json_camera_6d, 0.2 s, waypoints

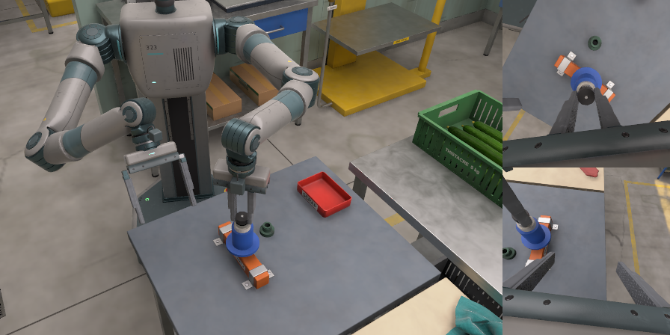R -217 109 1182, 26 96 14, -89 29 -34, 128. L -23 126 1179, 0 75 66, 97 17 -19, 33. Base. Camera 1049, 1 -75 -66
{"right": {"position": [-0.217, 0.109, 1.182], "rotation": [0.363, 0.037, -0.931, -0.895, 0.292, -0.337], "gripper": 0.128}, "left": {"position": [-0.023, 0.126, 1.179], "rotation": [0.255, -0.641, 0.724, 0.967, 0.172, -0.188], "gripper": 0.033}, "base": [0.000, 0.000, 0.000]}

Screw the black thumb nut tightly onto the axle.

{"right": {"position": [-0.217, 0.109, 1.182], "rotation": [0.363, 0.037, -0.931, -0.895, 0.292, -0.337], "gripper": 0.128}, "left": {"position": [-0.023, 0.126, 1.179], "rotation": [0.204, -0.656, 0.726, 0.979, 0.140, -0.148], "gripper": 0.047}, "base": [0.000, 0.000, 0.000]}
